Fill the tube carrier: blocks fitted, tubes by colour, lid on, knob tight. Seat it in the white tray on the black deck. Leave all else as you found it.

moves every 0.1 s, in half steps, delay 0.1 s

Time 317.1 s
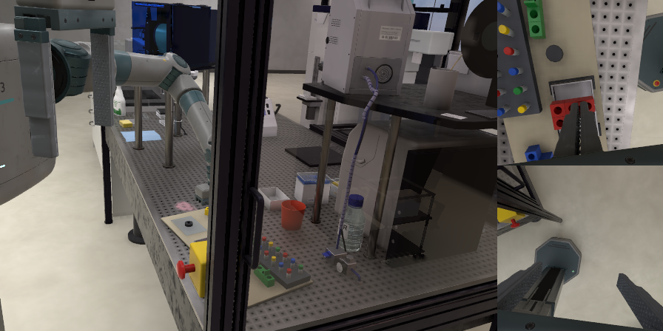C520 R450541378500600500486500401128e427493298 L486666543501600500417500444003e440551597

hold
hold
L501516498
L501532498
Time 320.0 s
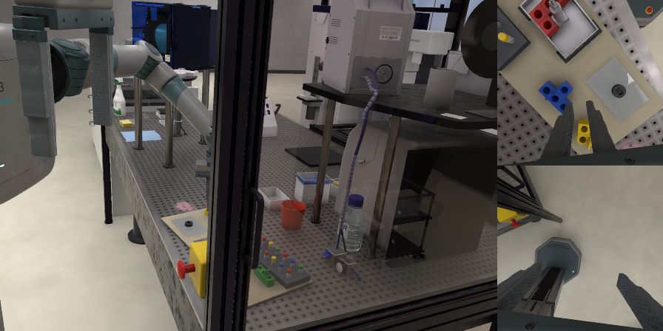C520 R450541378500600500486500401128e427494298 L480667596500600499400500503022e416544606

L486516596502534499500
L490508560
L495502532
hold
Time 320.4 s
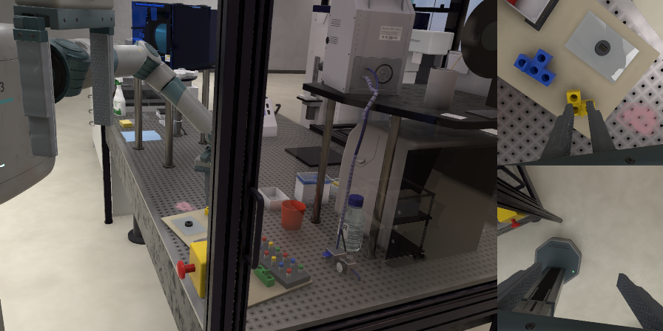C520 R450541378500600500486500401128e427494298 L478670610500600500402500520022e416544606

L497498503500502500500
hold
hold
hold
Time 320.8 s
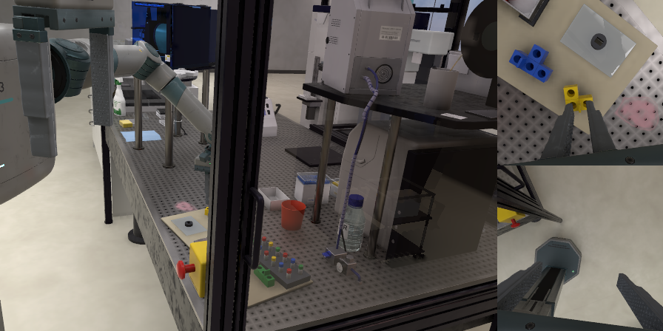C520 R450541378500600500486500401128e427494298 L478670612500600500402500521022e416544606

L500514500500502500500
L500528500500504500500
L500528500
L500518500502502499478
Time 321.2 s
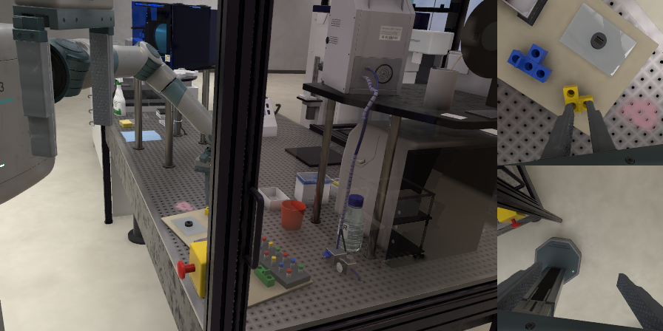C520 R450541378500600500486500401128e427494298 L478672612500600499403500522022e417545606

hold
hold
L499500498500500500500
L499494498
